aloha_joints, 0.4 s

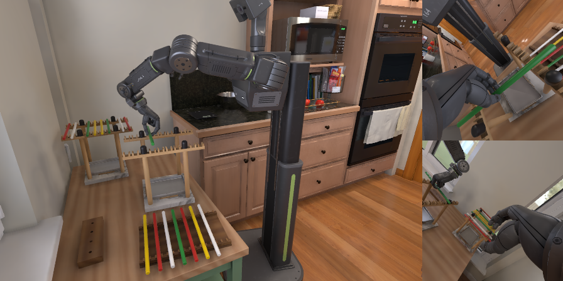R joints 131 113 -102 124 107 -61 -15, 392 -391 491, 34 19 -92, 81 44 39, 38, tips 12 13 105, 20 64 106, 5 65 106, -8 34 56, -18 33 50. L joints 108 1 -137 61 152 -80 -137, 526 40 300, 20 3 -98, 97 14 20, 7, tips 13 -30 104, 21 -49 105, 6 -49 105, -9 -36 47, -18 -35 43. Torso joints 838. Base. Camera 423 1023 614, -15 -93 -35, -99 17 -2
[1.878, 0.022, -2.395, 1.067, 2.649, -1.401, -2.390, 0.08, 0.013, -0.030, 0.104, 0.021, -0.049, 0.105, 0.006, -0.049, 0.105, -0.009, -0.036, 0.047, -0.018, -0.035, 0.043, 2.282, 1.969, -1.787, 2.161, 1.865, -1.073, -0.267, 0.48, 0.012, 0.013, 0.105, 0.020, 0.064, 0.106, 0.005, 0.065, 0.106, -0.008, 0.034, 0.056, -0.018, 0.033, 0.050, 0.838, 0.000, 0.000, 0.000]

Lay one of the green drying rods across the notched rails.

[1.881, 0.029, -2.395, 1.080, 2.647, -1.394, -2.388, 0.00, 0.015, -0.043, 0.100, 0.019, -0.043, 0.103, 0.005, -0.039, 0.100, -0.009, -0.036, 0.047, -0.018, -0.035, 0.042, 2.282, 1.968, -1.787, 2.161, 1.864, -1.073, -0.265, 0.48, 0.012, 0.013, 0.105, 0.020, 0.064, 0.106, 0.005, 0.065, 0.105, -0.008, 0.034, 0.056, -0.017, 0.033, 0.050, 0.838, 0.000, 0.000, 0.000]
